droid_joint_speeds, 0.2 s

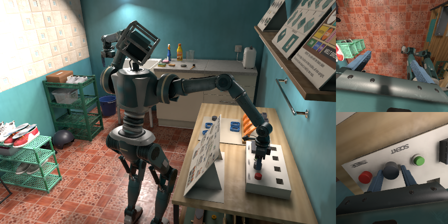R joints -13 109 -91 65 20 46 160, 20 -753 85, 0 -1 -100, 99 10 0, 49. L joints 147 -10 110 101 35 78 106, 314 474 412, 0 0 -100, 0 -100 0, 110. Torso joints 392. Base. Camera -1070 -838 870, 79 45 -43, 49 -87 -3

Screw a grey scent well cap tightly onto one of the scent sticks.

[0.40, 0.00, -0.16, -0.01, -0.34, -0.02, -1.73, 0.56, 0.00, 0.00, 0.00, 0.00, 0.00, 0.00, 0.00, 0.00, 0.000, 0.000, 0.000, 0.00]
